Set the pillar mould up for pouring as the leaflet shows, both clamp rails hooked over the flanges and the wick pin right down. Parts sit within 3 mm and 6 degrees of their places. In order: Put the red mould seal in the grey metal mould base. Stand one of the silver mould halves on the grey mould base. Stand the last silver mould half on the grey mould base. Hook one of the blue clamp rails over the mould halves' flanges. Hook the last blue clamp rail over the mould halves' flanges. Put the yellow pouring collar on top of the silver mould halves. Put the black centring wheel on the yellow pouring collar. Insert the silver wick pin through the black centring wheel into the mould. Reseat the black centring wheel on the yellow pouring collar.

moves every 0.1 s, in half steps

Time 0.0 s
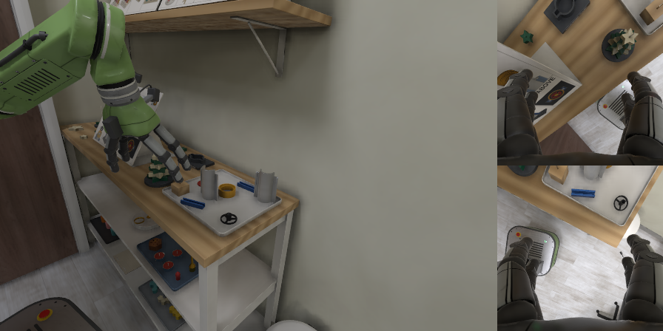C524 R452557366511595529596497473126t518426647i518574647m482574647r482426647e373526353 L405557458529595514507513401126t518574647i518426647m482426647r482574647e321523417

R498498499 L498498499
L492498488
L481498471
L474500462
L473500459
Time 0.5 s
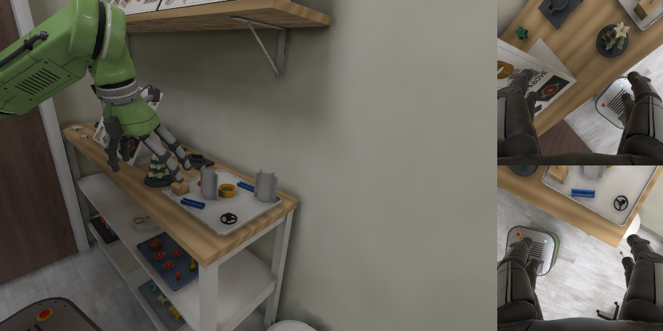C524 R452557366511595529596497473126t518426647i518574647m482574647r482426647e373526353 L401556452529595514507513401126t518574647i518426647m482426647r482574647e317524414

L481498471
L490500487
hold
hold
hold
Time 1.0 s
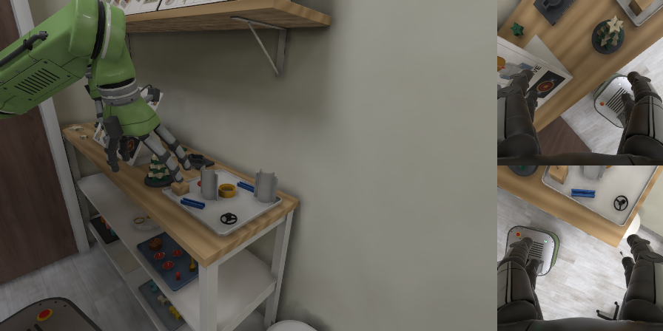C524 R452557366511595529596497473126t518426647i518574647m482574647r482426647e373526353 L399557449529595514507513401126t518574647i518426647m482426647r482574647e315525412

L498498499 B502496498
B506485492
B510471484
B514460478
B516454475
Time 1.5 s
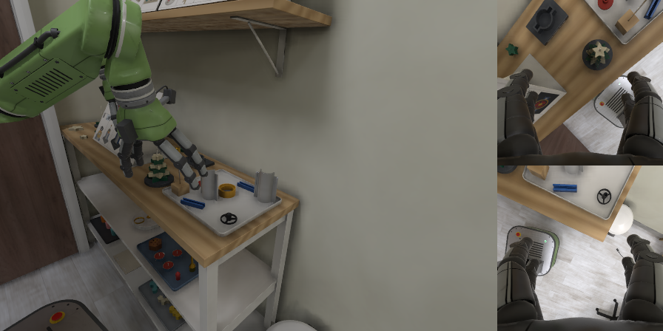C524 R465556356513595528595496468126t518426647i518574647m482574647r482426647e385526349 L417556442530594513502513401126t518574647i518426647m482426647r482574647e328524410

B517452474
B516457476
B512466481
B507479488
hold
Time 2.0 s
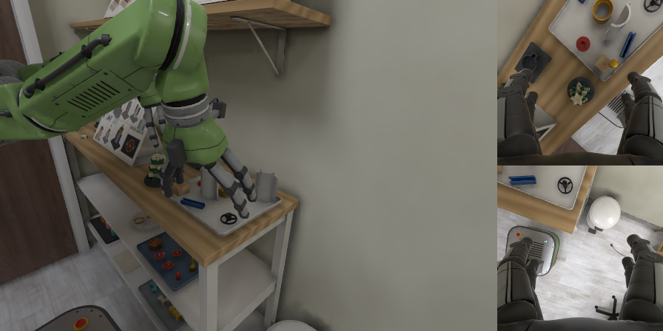C524 R485557342514595527592497462126t518426647i518574647m482574647r482426647e404526340 L444557431530595511495513401126t518574647i518426647m482426647r482574647e353525405

hold
hold
hold
hold
R507504496
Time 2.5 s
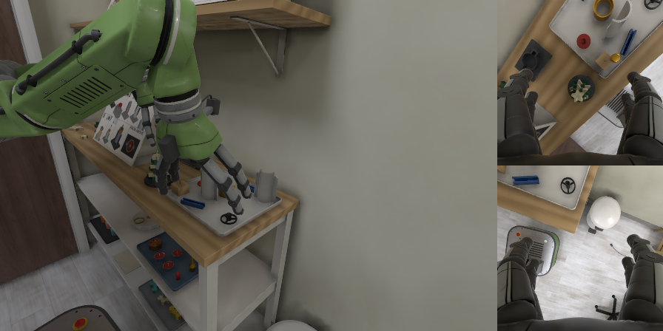C524 R483556343515595527592497462126t518426647i518574647m482574647r482426647e404526339 L442557432530595510495513401126t518574647i518426647m482426647r482574647e353524405

hold
hold
hold
hold
hold
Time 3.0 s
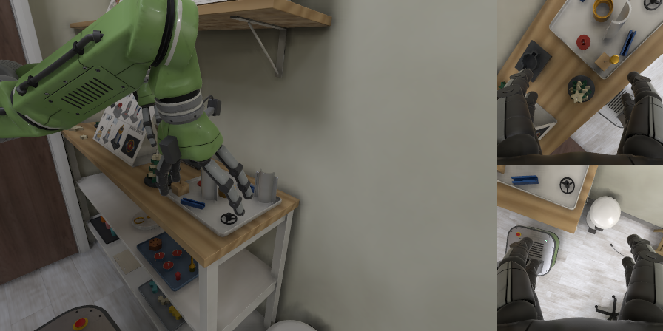C524 R483556343515595527592497462126t518426647i518574647m482574647r482426647e404526339 L442556432531595511495513401126t518574647i518426647m482426647r482574647e353524405

hold
hold
hold
hold
hold
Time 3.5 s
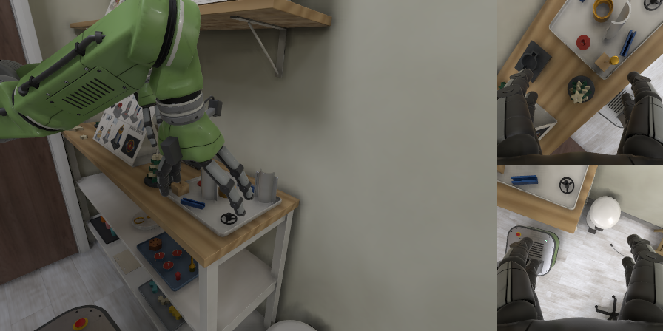C524 R484557343514595527592497462126t518426647i518574647m482574647r482426647e404526339 L442557431530595511495513401126t518574647i518426647m482426647r482574647e353524405

hold
hold
hold
R515498489495496495500t500504500i500496500m500496500r500504500 L501502502500502500500t500496500i500504500m500504500r500496500
R532498479488492489500t500509500i500491500m500491500r500509500 L503504505499504498500t500490500i500510500m500510500r500490500
R549498471484486483500t500512500i500488500m500488500r500512500 L506506510499506498500t500488500i500512500m500512500r500488500
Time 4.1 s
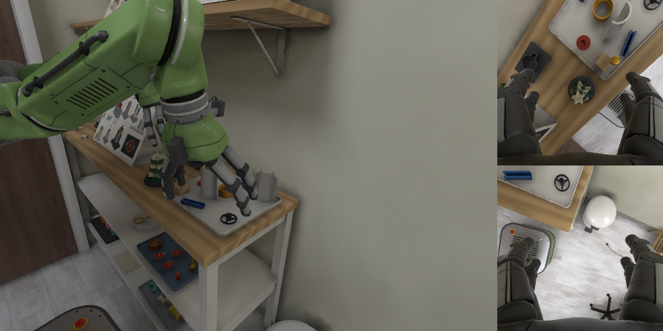C524 R487556340517596524593492465123t518430647i518569647m482569647r482431647e407527339 L443557432531595510494512401124t518570647i518430647m482430647r482570647e354525406

R558496465481484479500t500510500i500489500m500489500r500511500 L507508512499508498500t500490500i500511500m500511500r500489500
R563494463479484476500t500508500i500489500m500489500r500511500 L507510512499508498500t500493500i500511500m500511500r500489500
R566494461477482476500t500506500i500489500m500489500r500511500 L507510512499506498500t500494500i500511500m500511500r500489500
R566494459475482475500t500505500i500489500m500489500r500511500 L507510514499506498500t500495500i500511500m500511500r500489500
R566494459475484475500t500506500i500489500m500489500r500511500 L507510514499508498500t500494500i500511500m500511500r500489500
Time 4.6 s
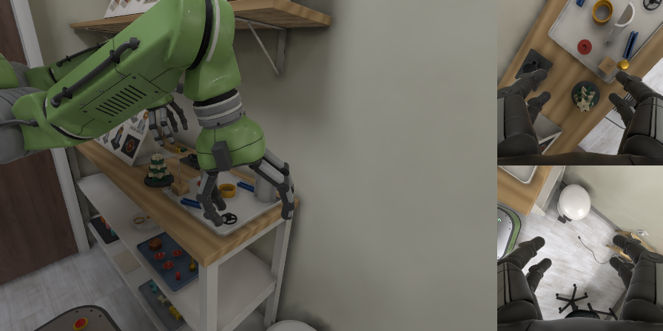C524 R506556330534594509593468485092t518444647i518552647m482552647r482448647e416530337 L445560436533594506487511401093t518556647i518448647m482448647r482552647e355525407

R566494461475484477500t500507500i500489500m500489500r500511500 L507508512499508496500t500493500i500511496m500511496r500489496
R566496461475482477500t500508500i500489500m500489500r500511500 L505508512497508495500t500492499i500511491m500511491r500489491
R566496461474482479500t500508500i500489500m500489500r500511500 L505510512499508498500t500492500i500512486m500512486r500488486
R564496461474484479500t500509500i500488500m500488500r500512500 L507510512499508498500t500491496i500512487m500512487r500488487
R563496464474482479500t500509500i500488500m500488500r500512500 L507510512499508498500t500491493i500511492m500511492r500489492
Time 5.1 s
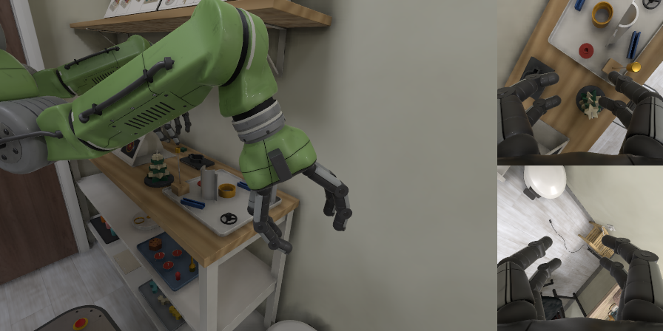C524 R525555318551586495586450509065t518455647i518536647m482536647r482464647e424532336 L448563439536593501480509403062t518545646i518467634m482467634r482533634e357526409

R562496466472482480500t500508500i500487500m500487500r500513500 L508510510499508496500t500491490i500511497m500511497r500489497
R560496466472482480500t500511500i500487500m500487500r500513500 L508510508499508496500t500489487i500506499m500506499r500494499
R558496467472482480500t500512500i500494500m500494500r500506500 L506510510499508498500t500489490i500506499m500506499r500494499
R555498471471484482500t500512500i500494500m500494500r500506500 L508508510497508497500t500491494i500505499m500505499r500495499
R553498472471484484500t500513499 L509512506497508497500t500493499i500504500m500504500r500496500
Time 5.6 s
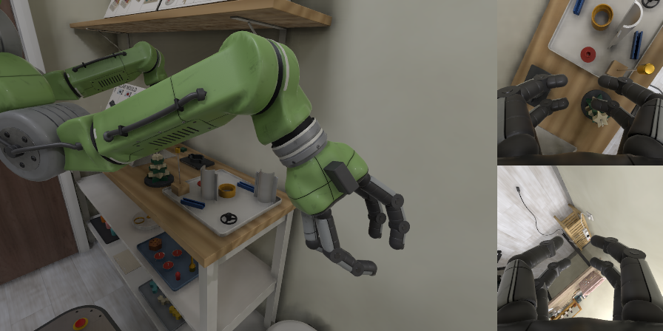C524 R543554309565574484573443537035t518472647i518522647m482522647r482478647e430534334 L451566442538592497472508404035t518528631i518478630m482478630r482522630e359526412

R552498474471482484500t500504499i500491498m500491498r500509498 L509512504499508498500t500495500
R550498476469482484500t500512495i500480492m500480492r500520492 L511510507499508498500t500494500
R545498478469484486500t500503500i500500499m500500499r500500499 L509512506499508498500t500496498i500503498m500503498r500497498
R540498479469484486500t500507498i500493497m500493497r500507497 L509512504499508496500t500499500i500501500m500501500r500499500
R537500483468484488500t500498503i500511504m500511504r500489504 L510514502499508498500t500499500i500503499m500503499r500497499
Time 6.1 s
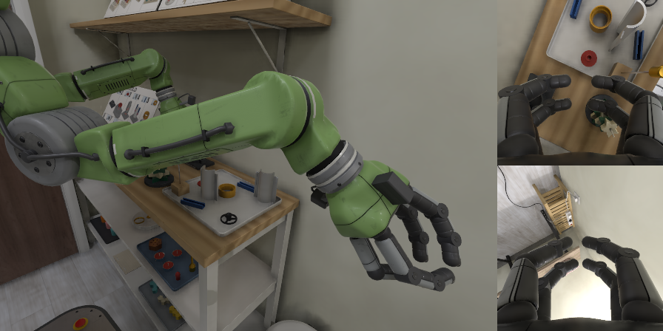C524 R557554302577560476559450564013t518483645i518512644m482512644r482488644e435535333 L455570443540591492465507407024t518521630i518481630m482481630r482519630e362527414

R535500484468486488500 L510512502499508498500t500496498i500508497m500508497r500492497
R532500488468486488500 L510514501497508497500t500499501i500499501m500499501r500501501
R527500490468486488500t500499500 L510514501497506497500t500500501i500497501m500497501r500503501
R522498493468486488500 L510514501499506498500
R518500494468486488500 L511512499499508498500
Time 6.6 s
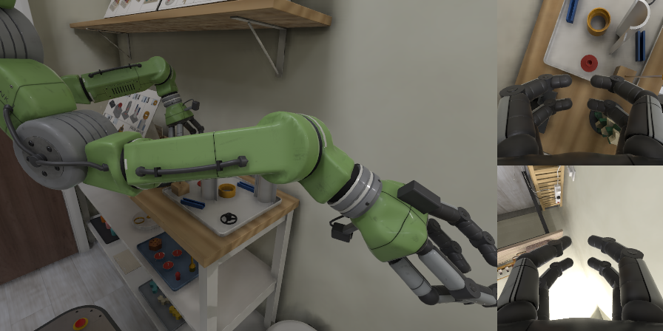C524 R566554299585544472544467583022t518481647i518519647m482519647r482481647e437536332 L458574443540591487459506409023t518520631i518481630m482481630r482519630e365527416

R515500498468486488500 L509512498499508498500
R512502501468486490500 L509514498499508498500
R507500504468486490500 L511514497499508498500
R505500505468488490500 L512512495499508498500
R503504511468486490500 L510512494499508498500
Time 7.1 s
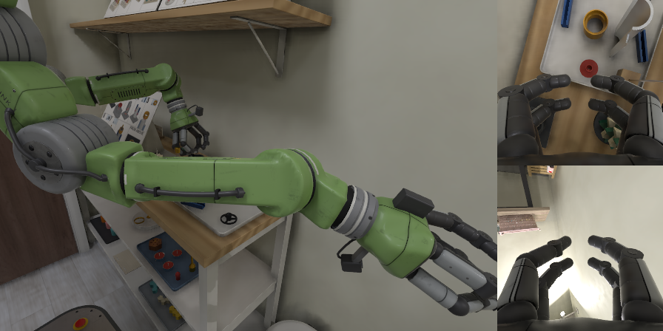C524 R570554299592527472531492595022t518481646i518519647m482519647r482481647e437537333 L462578442541590482452505413024t518520631i518480630m482480630r482520630e368526418

R506506516468486490500 L508512494497508497500
R507512520469486490500 L508510494497508497500
R510512525469484490500 L508510492499508498500
R511516530469482492500 L508512492499508498500
R514518535469482494500 L508510492498508500500
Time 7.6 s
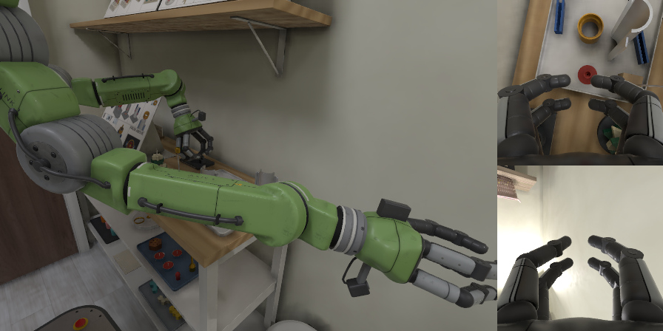C524 R574557306597511480518519596022t518481646i518519647m482519647r482481647e438536333 L465582440541588477445504417024t518520631i518480630m482480630r482520630e371526419

R513522538469480494500 L507510489496508499500
R514522541470480494500 L507508489497508497500
R518524544470480494500e529504499 L505510487499508498500e506498501
R520524544468480496500 L507508487498508500500
R517526546470480496500 L508510485496508499500
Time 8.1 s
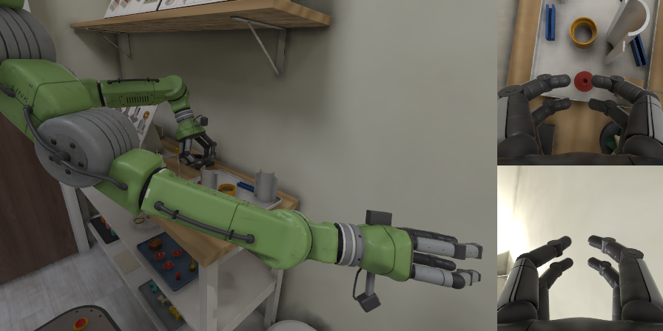C524 R580564318600503496502547588022t518481646i518519647m482519647r482481647e446534332 L468585437539588472439502421024t518520631i518480630m482480630r482520630e374525420

R515524545472480497500 L508508485497508497500
R514524543471480499500 L505510487498508500500
R514520541471478499500 L505508487498508500500
R511518538471476499500 L505510487499508498500
R508516533471476501500 L505508487497508497500
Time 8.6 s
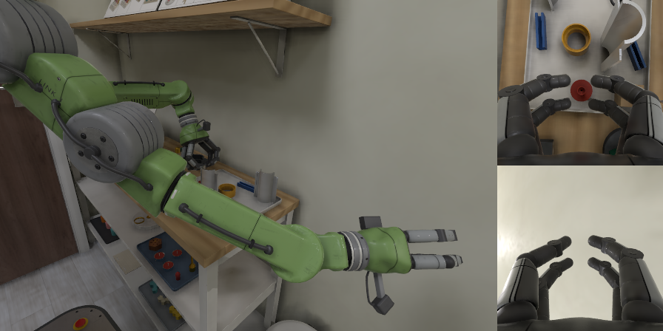C524 R584571330599503515488569571022t518481646i518519647m482519647r482481647e456531331 L470588433538586467433501426024t518520631i518480630m482480630r482520630e377524421

R505514528473476501500 L505508487496508499500
R504510526475474500500 L507508487498506500500
R498506522475474500500 L505514489498506500500
R496502517476474498500 L502514492
R493500511480478497500 L499514496
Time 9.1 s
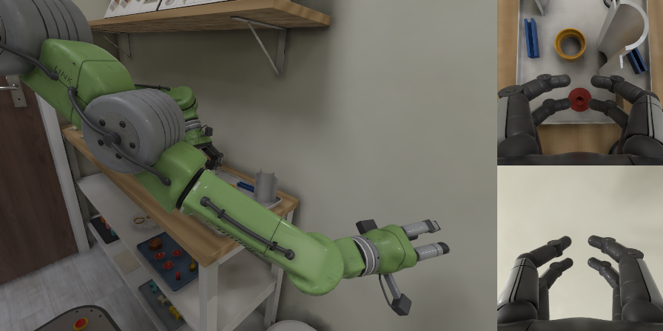C524 R585574337593508536474584547022t518481646i518519647m482519647r482481647e464525327 L472591430536585463429500430024t518520631i518480630m482480630r482520630e380523421

R492496506484482498500e524474486 L496512499
hold
R496494501 L498500501
hold
hold
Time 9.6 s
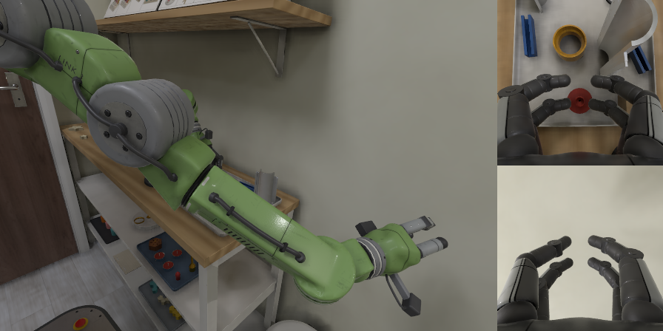C524 R585574339590511542471588539022t518481646i518519647m482519647r482481647e467522325 L472593430536585463429500430024t518520631i518480630m482480630r482520630e381523422

hold
hold
L497496497
L495496497
hold
hold
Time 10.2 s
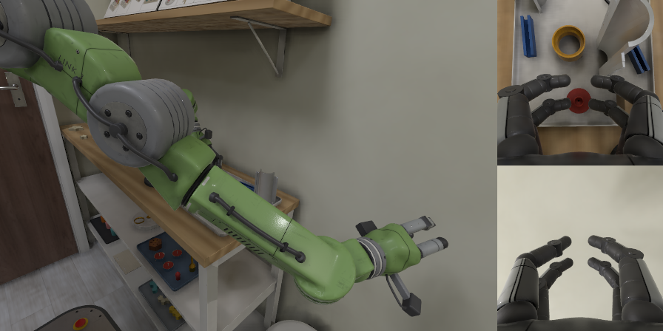C524 R585574338590511542471587539022t518481646i518519647m482519647r482481647e467522325 L472593430536585463429500430024t518520631i518480630m482480630r482520630e380523421

L498518501500502498500
L499536504499502498500
L500528502
L498512500
hold
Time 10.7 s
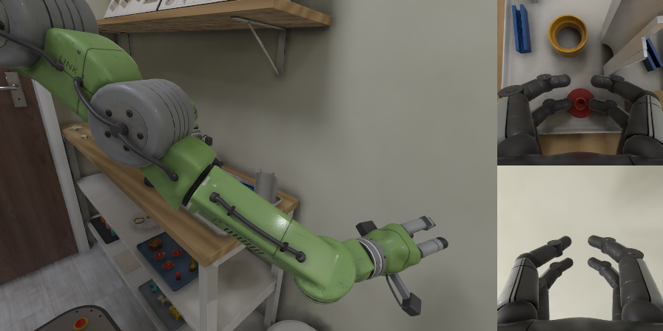C524 R585574339590511542471587539022t518481646i518519647m482519647r482481647e467522325 L472599430537585462428500431024t518520631i518480630m482480630r482520630e382523423

hold
hold
Lt500496499i500502500m500502500r500498500
Lt500494499i500505500m500505500r500496500
hold
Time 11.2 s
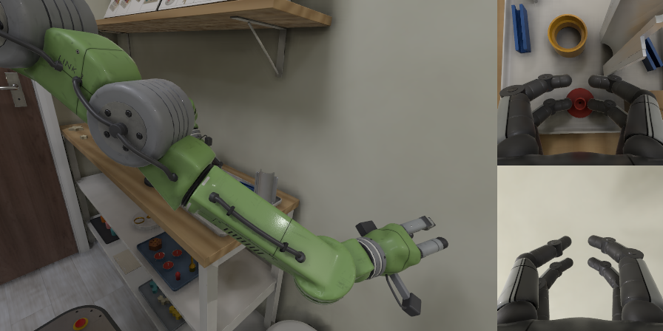C524 R585574338590511542471587539022t518481646i518519647m482519647r482481647e467522325 L472599430537585462428500431018t518516630i518483630m482482630r482518630e382523422

Lt500496500i500505500m500504500r500496500
Li500505500m500504500r500496500
Lt500498500i500505500m500504500r500496500
Lt500498500i500505500m500500501r500500501
Lt500497500i500505500m500499500r500501500
